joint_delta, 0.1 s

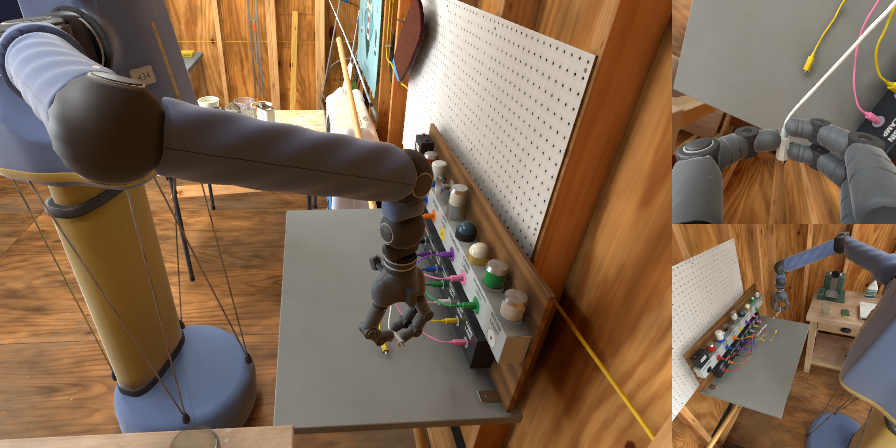R joints 95 42 -114 89 -70 1 95, 836 -335 158, 3 -2 -100, 74 67 1, 5, tips 0 -15 157, 15 10 160, -15 14 160. Torso joints 852. Base. Camera 873 -970 837, -21 81 -54, 97 26 1

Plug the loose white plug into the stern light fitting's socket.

R526479478459510535267495t500517488i500484491m500485491 T503 B500500500
